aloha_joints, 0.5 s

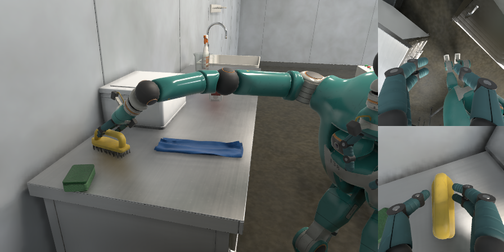R joints 117 52 -87 35 -122 72 -12, 785 -476 78, 41 -62 -68, -87 -49 -7, 44, tips 0 -31 145, 12 30 146, -12 30 146. L joints 123 72 -59 120 -65 104 -20, 400 159 137, 1 0 -100, -17 -98 0, 50, tips 0 34 145, 12 -33 147, -12 -32 146. Torso joints 370. Camera 982 408 462, -47 -79 -39, -86 51 0
[2.145, 1.265, -1.026, 2.094, -1.126, 1.808, -0.341, 0.39, 0.000, 0.034, 0.145, 0.012, -0.033, 0.147, -0.012, -0.032, 0.146, 2.051, 0.908, -1.525, 0.615, -2.125, 1.259, -0.209, 0.35, 0.000, -0.031, 0.145, 0.012, 0.030, 0.146, -0.012, 0.030, 0.146, 0.370]

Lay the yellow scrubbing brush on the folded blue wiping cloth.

[2.145, 1.265, -1.026, 2.094, -1.126, 1.808, -0.341, 0.39, 0.000, 0.034, 0.145, 0.012, -0.033, 0.147, -0.012, -0.032, 0.146, 2.049, 0.906, -1.525, 0.611, -2.125, 1.255, -0.210, 0.16, 0.000, -0.018, 0.145, 0.012, 0.017, 0.146, -0.012, 0.018, 0.146, 0.370]
